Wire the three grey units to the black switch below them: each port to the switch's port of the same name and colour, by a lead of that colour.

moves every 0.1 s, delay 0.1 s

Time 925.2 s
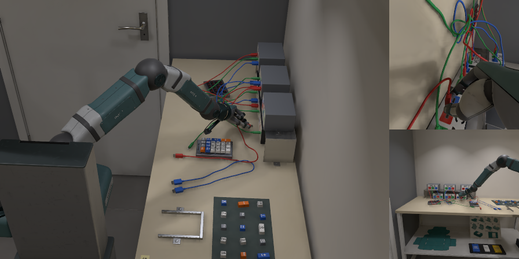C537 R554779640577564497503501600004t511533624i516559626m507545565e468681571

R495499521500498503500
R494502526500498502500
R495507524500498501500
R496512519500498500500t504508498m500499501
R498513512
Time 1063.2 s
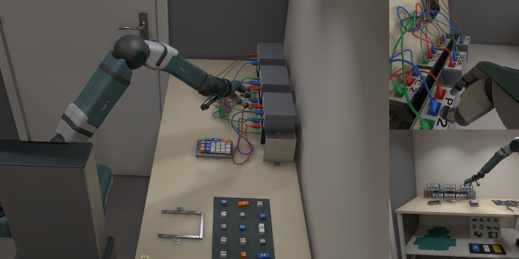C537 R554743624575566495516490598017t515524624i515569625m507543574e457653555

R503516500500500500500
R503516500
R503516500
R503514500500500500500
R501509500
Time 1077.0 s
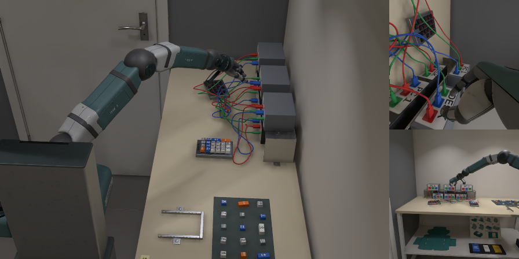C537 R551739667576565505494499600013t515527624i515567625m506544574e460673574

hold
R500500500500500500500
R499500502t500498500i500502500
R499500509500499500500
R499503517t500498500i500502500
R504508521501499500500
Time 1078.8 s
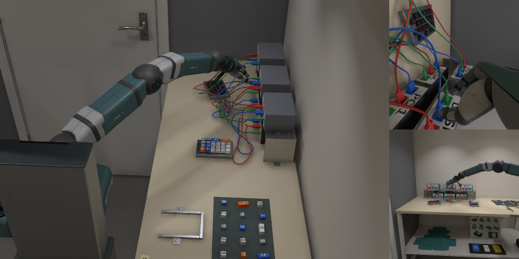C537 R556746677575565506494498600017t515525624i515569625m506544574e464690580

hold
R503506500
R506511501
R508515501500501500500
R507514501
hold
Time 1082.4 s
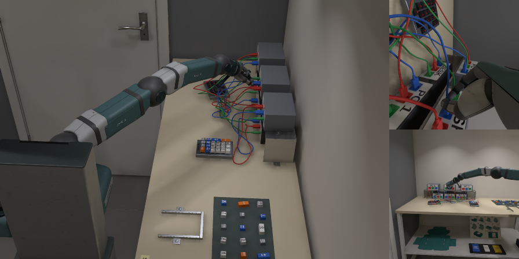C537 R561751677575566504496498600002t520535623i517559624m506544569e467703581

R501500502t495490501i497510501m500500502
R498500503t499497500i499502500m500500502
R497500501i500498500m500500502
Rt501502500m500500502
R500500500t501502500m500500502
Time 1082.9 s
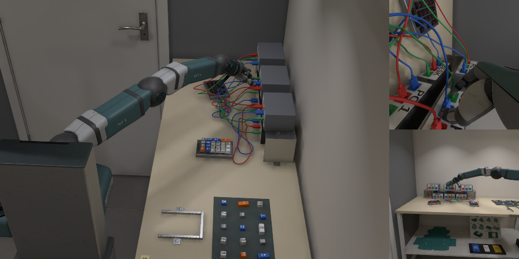C537 R561751677575566505495498600019t514523624i515570626m507544573e467702581

R501499500
hold
R502500498
hold
R498497499
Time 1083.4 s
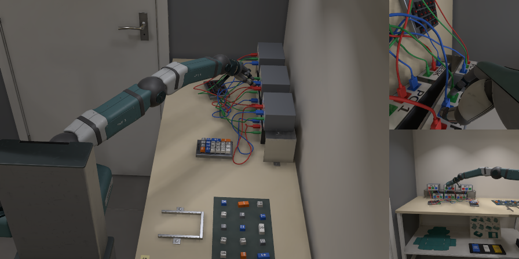C537 R562751677576565505496498600017t515524624i515569626m507544574e467703581

R493490500500499500500
R487481501
R481477501500498500500
R479477501500498500500
R482480500500498500500
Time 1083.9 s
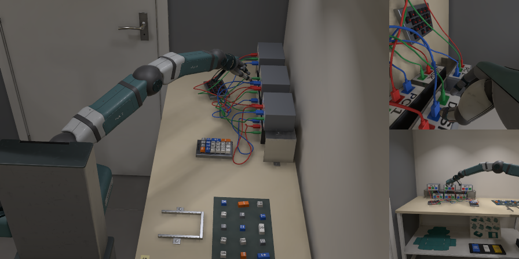C537 R555742677576565507493498600017t515524624i515569626m507544574e463688579

R488487500
R495494500
hold
hold
R491499496499499500500t500501500i500498500
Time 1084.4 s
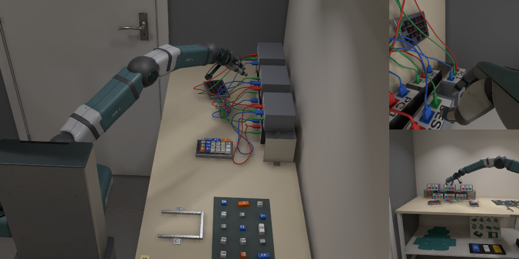C537 R552739677575565508492498600017t515524624i515569626m507544574e462683579

R481498490t501508498i502490498m500500499
R469496483500498500500t500503500i500497500m500500501
R460496476501498500500t501511498i501489497m500500499
R454498468501498500500t500499501i499502501m500500501
R453501460502499500500
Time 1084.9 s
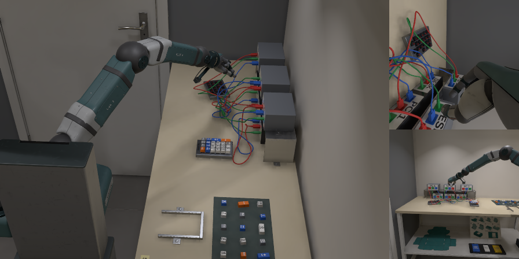C537 R538737670576565510489497599005t516532623i516560624m507544573e455668574

R455504453504500499500
R459507450505501499500i500502500
R465509452505501499500
R470509457504501499500
R478507466503501500500
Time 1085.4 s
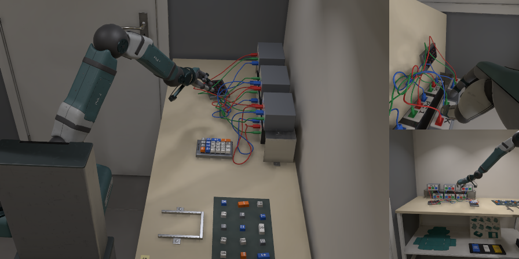C537 R516740647577562515489489599011t515528624i515565625m507544574e443648560

R485505476502501500500
R493503487501501500500
R498501495
hold
hold
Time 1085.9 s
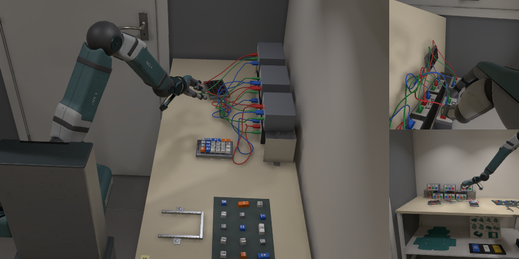C537 R510741638578561516490487599011t515528625i515565625m507544574e440644556

B504500500
B517500500
B533500500
B546500501
B550500501
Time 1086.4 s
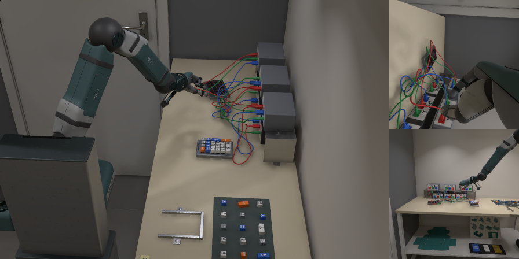C537 R512741647578561516490487599011t515528625i515565625m507544574e440644562

B546500501
B533500501
hold
hold
hold
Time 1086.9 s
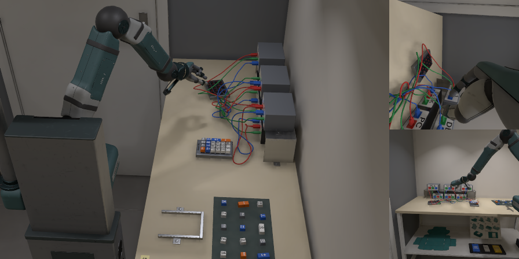C537 R512742664577561516490487599011t515528625i515565625m507544574e441644581

hold
hold
hold
hold
hold
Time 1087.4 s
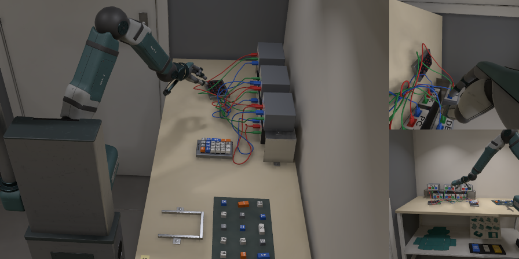C537 R512741663577561516490487599011t515528625i515565625m507544574e442644581

hold
hold
hold
R505507501
R511514503500501500500
R518522505500502500500
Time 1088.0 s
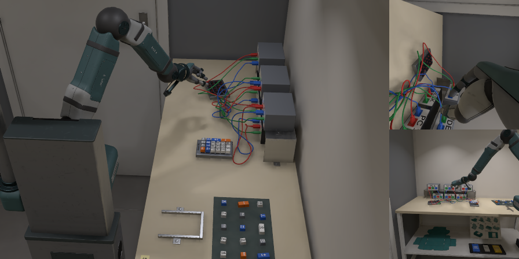C537 R514743663578561515491487599011t515528625i515565625m507544574e442644581

R521526507500502500500
R524528507501503500500
R526527508501503500500
R527524508500503500500
R528522509
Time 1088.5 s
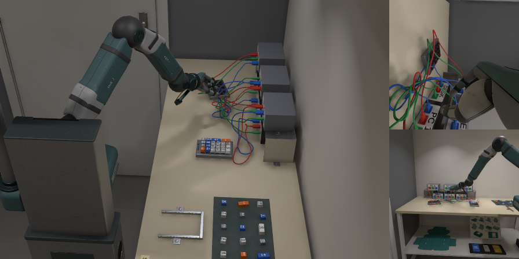C537 R525757667578561512495486599011t515528625i515565625m507544574e452655589

R529521509500502499500
R528521509500502499500
R524518508500502500500
R519513506501502500500
R510507503
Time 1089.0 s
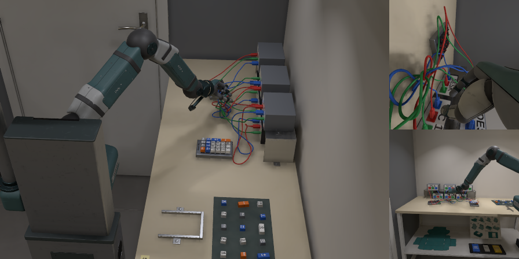C537 R540767671579561509500487599011t515528625i515565625m507544574e462669596

R503502501
hold
hold
R507505503
R515510507500501500500
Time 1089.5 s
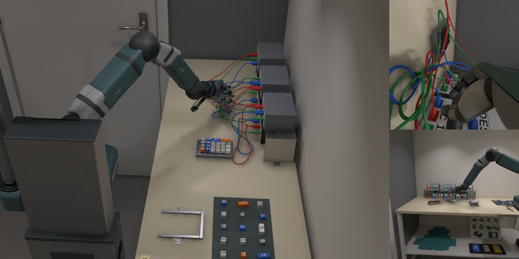C537 R542768672579561509500486599011t515528625i515565625m507544574e463671596

R522514509
R525515510500502500500
R526517509
R525517508500502500500
R521516506
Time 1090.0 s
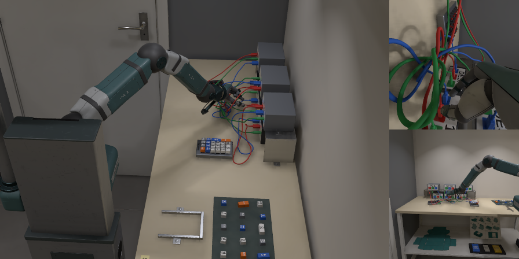C537 R553776676579561506503487599011t515528625i515565625m507544574e468682599

R516513504500501500500
R508508501
R503503500
R500500500
hold
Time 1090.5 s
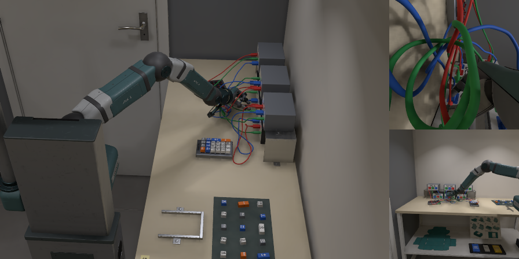C537 R559780677579561505504487599011t515528625i515565625m507544574e471690600

Rt500506500i500495500
R500499500
R500498500i500495500
Rt500505500i501495500
Rt500503500
R503500499500500500500t501512496i502488496m500500499
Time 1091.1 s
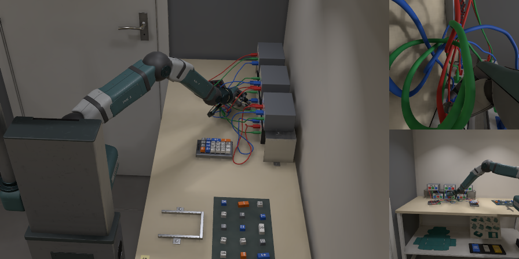C537 R559780677579561505504487599002t516535625i516559626m507544574e471690600

R506500498500501500500t500502500i500498500m499500500
R508500498t500510496i501490496m500500498
R509499498t501519493i503481492m500500497
R508500498500501500500t502524489i505476488
R508500498t501523490i503477489m500500497
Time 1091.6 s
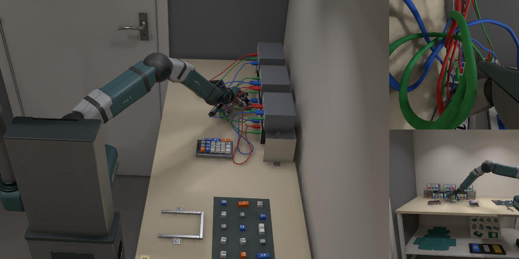C537 R561780677579561504505487599000t518539624i519555625m506544572e472691599

R509500499t500522491i501478490m500500497
R512499498501501499500t501521491i503479490m500500497
R514499497t501520492i503480491m500500497
R516500497t500518493i502482492m500500497
R516499496t501517494i503483493m500500497
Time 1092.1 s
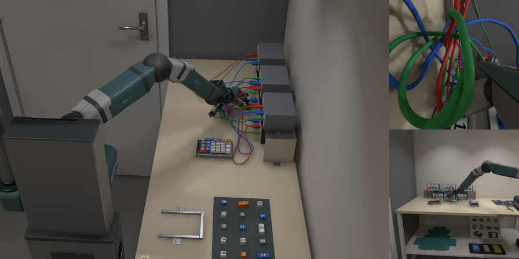C537 R560780677579561504505487599000t516539624i516555625m506544568e472691599

R516500497500502500500t499516494i501485493m500500497
R514503498500501500500i496484493m500500497
R515501498t498514495m500501498
Rt499516494i501482493
R515499497
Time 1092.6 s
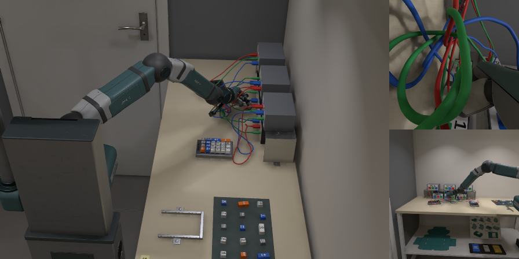C537 R561780676578562503506488599000t517540623i517556625m506544563e472691599

R509498498t500510496i502488495m500500502
R502498499501500499500t499497500i500501499m500500504
R501498499t499489501i499509500m500499509
R501498499501500499500t499487501i499511500
R501498499t499488501i499511501
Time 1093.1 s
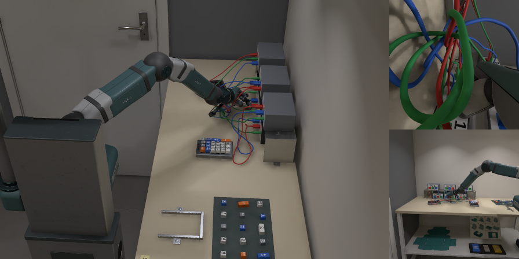C537 R560780676579562504505487599002t516534624i516558624m507544570e472690599

R501499500t500495500i499509501m500500502
R500500501t500499500i499502500m500500502
R499500501t500501500i500499500
hold
R500500499i500498500
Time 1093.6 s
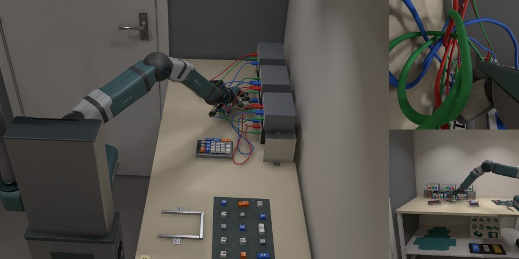C537 R560779676579561504505486599014t515527624i515568625m507544574e471690599

R500499499
R494495499500499500500
R486491498
R476485495500498500500
R470481493500498500500
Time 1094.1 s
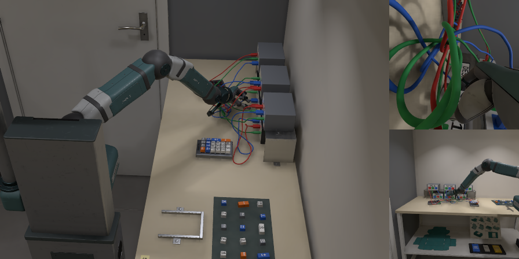C537 R557777676579561505504486599012t515528624i515566625m507544574e470687599

R467478491500497500500
R467478490500497500500
R467478488
R468478488499497500500
R467477489499497500500
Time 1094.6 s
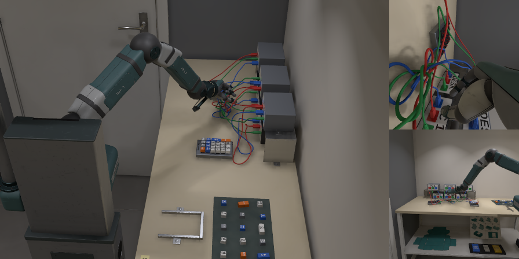C537 R539766671579561509499486599012t515528624i515566625m507544574e460667595

R468477489500497500500
R471474491500498501500
R473470493500497501500
R478467497
R483466499500498500500
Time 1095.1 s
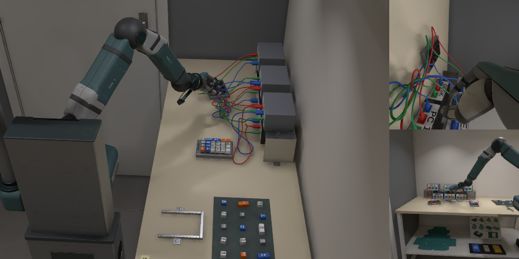C537 R525754667578561513495486599012t515528624i515566625m507544574e452655589

R489470501
R492477501499499500500
R496488500
R499496500500500500500
R500500500
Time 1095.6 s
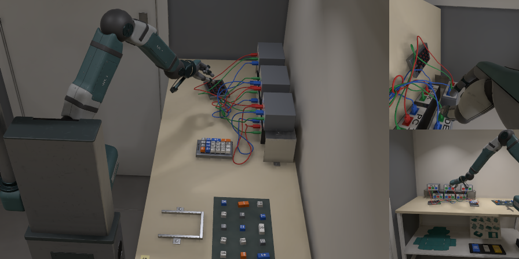C537 R519741667578561515492487599012t515528624i515566625m507544574e445646583

hold
B501500500
B508500500
B522500500
B539500500
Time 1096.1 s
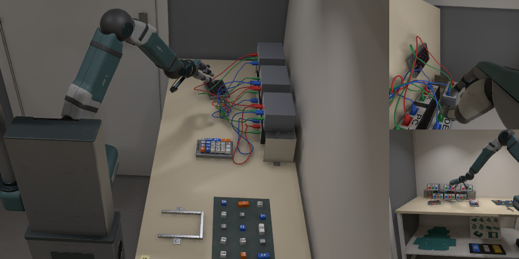C537 R519740668578561515492486599012t515528624i515566625m507544574e445646584

B551500501
B558500501
B559500501
B555500500
B545500500
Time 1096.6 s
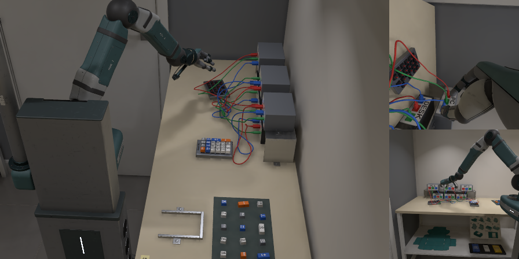C537 R521741696578561515492486599012t515528624i515566625m507544574e446646614

B531500500
B514500500
hold
hold
hold
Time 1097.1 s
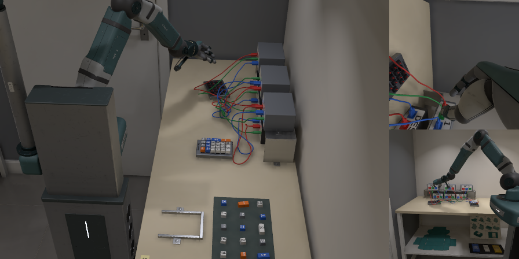C537 R522741707578561515492486599012t515528624i515566625m507544574e447646623

hold
hold
hold
hold
hold
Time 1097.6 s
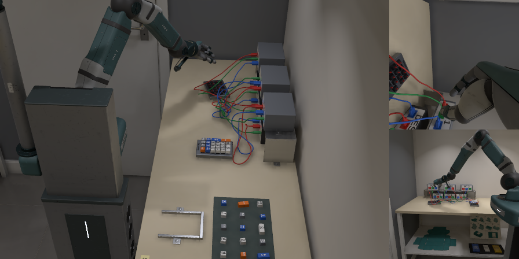C537 R522741707578561515492486599012t515528624i515566625m507544574e447646622

R506500507499500500500t500499500i500501500
R513499514
R522500523497500501500
R529499530497500501500
R535499538496500501500
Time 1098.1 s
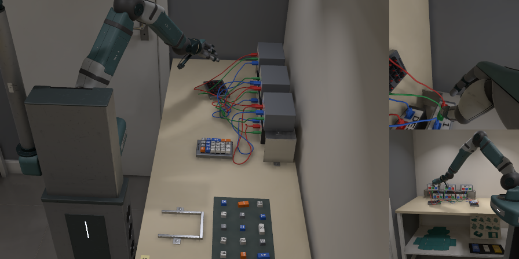C537 R528741713577562513492489599014t515527624i515567625m507544574e451652627

R539499543496500501500
R541499545495499501500
R541500544496499501500
R538504536497500501500
R534510526498501501500
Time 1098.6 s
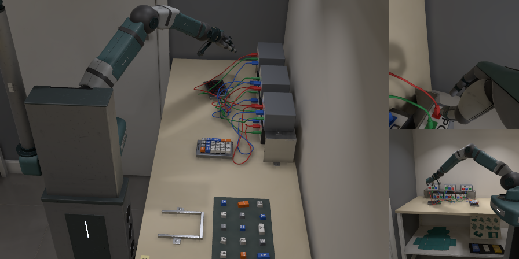C537 R549741734576565508492497600014t515527624i515567625m507544574e463673640

R527514514499501500500
R519515505500501499500
R509509501
hold
hold
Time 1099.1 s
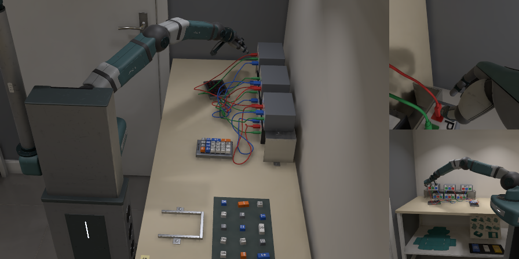C537 R559746739576565506494498600014t515527624i515567625m507544574e468687643

hold
R503506500
R506512501500501500500
R508516501
R507514501
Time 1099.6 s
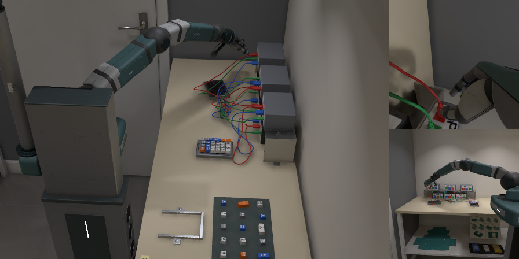C537 R561749739576565506494498600014t515527624i515567625m507544574e469691644

R504509500
hold
hold
hold
R500499499t500506500i500495500
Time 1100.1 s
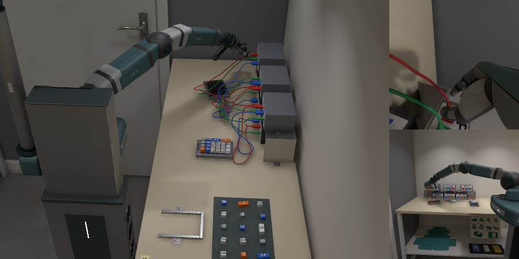C537 R562752739576565505495498600014t515527624i515567625m507544574e470694644

hold
Ri500495500
R501500499t500505500i500495500
R504500499500501500500t500505500i501495500
R507500499i501495500
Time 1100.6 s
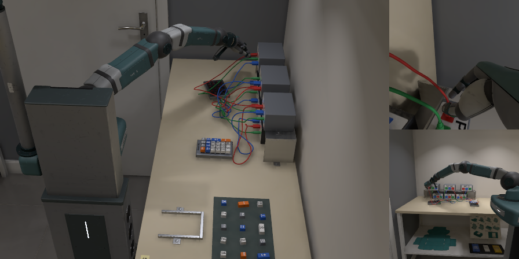C537 R563752739576565505495498600003t515534625i515560626m507544574e470693644

R508500500t501505499i501495499
R507499501500501500500t502517494i503483494m500500498
R508499500t500518493i503482493m500500497
R509500499t499517493i502483493m500500497
R509500498t498518493i502483492m500500497
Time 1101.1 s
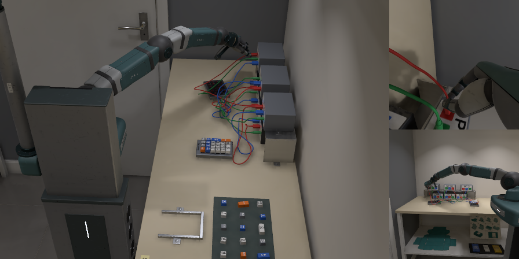C537 R564752739576565504496498600000t519539624i517554625m507544572e471697644

R512500497500501500500i503482492m500500497
R514501496t499519492i504481492m500500497
R515501496t498520491i503481491m500500497
R514502496501501499500t497519492i502482492m500500497
R515501495t498518493i503484493m500500497
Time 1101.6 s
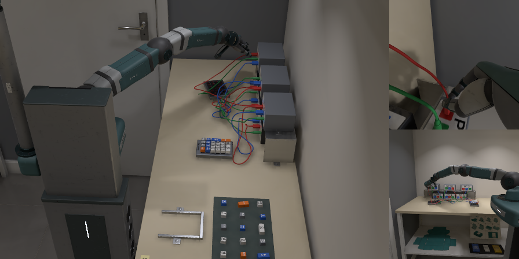C537 R565751739575565504496499600000t521539624i518553624m507544567e471699644

Rm500500497
Rt497517493i502485493
R514502496t496516494i501485494m500501498
R508502497t495509496i499491496m500500501
R502501499500499499500t493497499i498502499m500500506
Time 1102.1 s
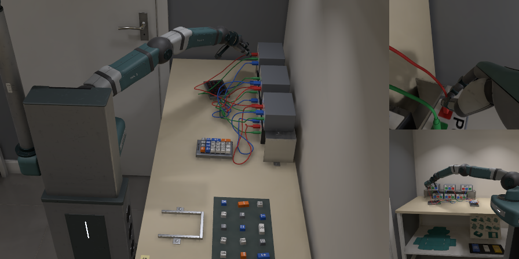C537 R564751739575565504496498600000t520539624i517554624m507544564e471698644

R502499500t495489501i498512501m500499510
Rt495487501i498514501
R503499500t494485502i497515502m499500505
R501501501t496491501i498510501
R497500502t500498500i500502500
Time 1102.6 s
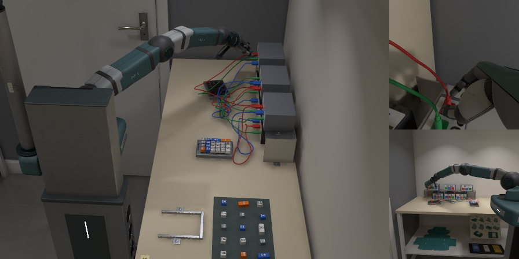C537 R566751739576565504496498600014t515526624i515568625m506543574e471697644

R497499501500500500500t501501500i501498500
Rt501502500
R501500500i500498500
hold
R501499499
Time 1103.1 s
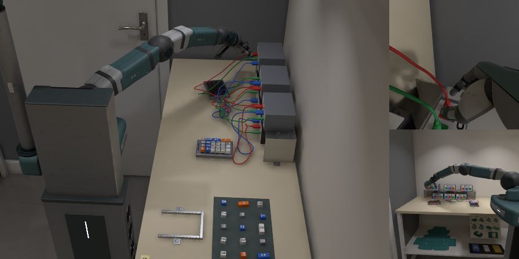C537 R565751740576565505495498600014t515526625i515567625m506544574e471697644

R502500498
hold
R498496500
R493490501500499500500
R486482501
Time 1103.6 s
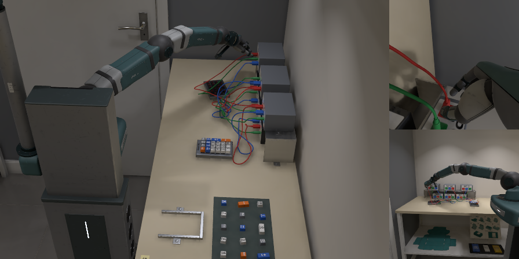C537 R564749740576565505495498600014t515527625i515567625m506544574e470695644

R481477500500498500500
R479476500500498500500
R482480501
R488487501500499501500
hold
